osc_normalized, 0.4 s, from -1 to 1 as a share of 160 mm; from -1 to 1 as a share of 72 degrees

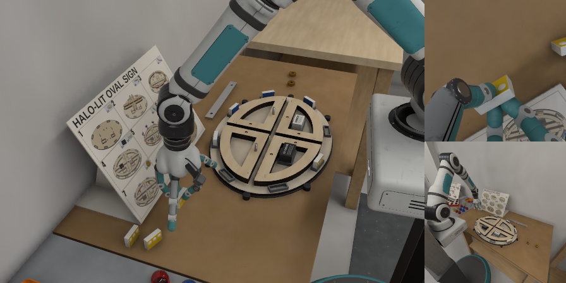R 568 153 72, 1 0 -100, 99 -14 1, 11, tips 0 -12 147, 112 -36 129, 8 11 147, -9 11 147, -112 -36 129. Base. Camera 292 849 786, 22 -77 -60, -96 -27 -1

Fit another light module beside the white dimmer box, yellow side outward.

[-0.378, -0.504, 0.132, 0.002, -0.004, 0.046, 1.00, 0.000, 0.000, 0.000, 0.000, 0.000, 0.000, 0.000, 0.000, 0.000, 0.000, 0.000, 0.000, 0.000, 0.000, 0.000, 0.000, 0.000, 0.000]
